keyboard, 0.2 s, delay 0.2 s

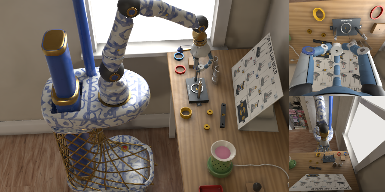R 239 1300 1316, 11 99 -1, 49 -4 87, 31, tips 0 -24 146, 20 11 146, -20 12 146. Base. Camera 1537, -2 75 66, 100 2 0

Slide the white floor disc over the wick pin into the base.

> d2 r3 w14 q1 j2 x15 thumb 0 -1 1 index 2 2 1 middle -2 0 1
